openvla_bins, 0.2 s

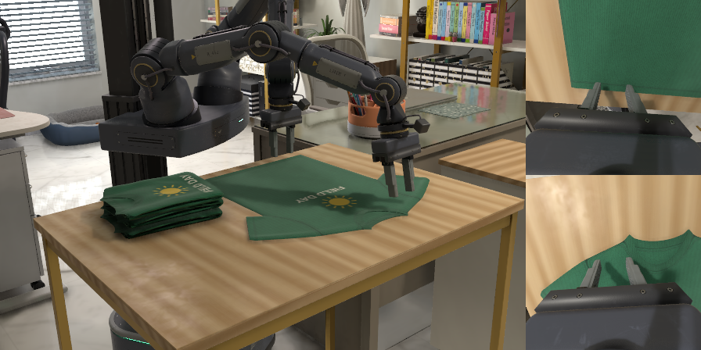R 314 32 1401, 16 98 16, -79 22 -57, 45. L 54 -69 1728, 3 95 33, -79 22 -57, 45. Base. Camera 531, -3 -95 -32

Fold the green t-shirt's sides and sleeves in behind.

128 132 130 128 128 128 105 128 131 130 127 128 127 105 128 128 128
